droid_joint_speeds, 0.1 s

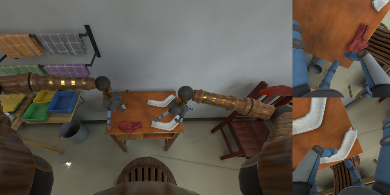R joints 62 69 -113 128 57 -85 -127, 482 -211 99, 4 2 -100, -95 -31 -5, 40, tips 0 -30 178, 146 0 158, 0 30 178, -145 0 158. L joints 55 87 -116 123 -105 66 -35, 512 202 127, -2 -8 -100, -27 -96 8, 28, tips 0 24 179, 146 0 157, 0 -24 179, -144 0 160. Torso joints 406. Base. Head 0 55. Camera 101 -9 862, 58 0 -81, 0 -100 -1

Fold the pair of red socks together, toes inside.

[-0.17, -0.09, -0.07, 0.16, -0.24, -0.05, 0.23, 0.82, 0.000, 0.000, -0.015, -0.012, 0.000, 0.012, 0.000, -0.015, -0.017, 0.000, 0.000, 0.000, 0.00, 0.00, 0.00, 0.00, 0.00, 0.00, -0.01, 0.86, 0.000, 0.000, 0.000, 0.000, 0.000, 0.000, 0.000, 0.000, 0.000, 0.000, 0.000, 0.000, 0.000, 0.000, 0.000, 0.00, 0.00, 0.00]
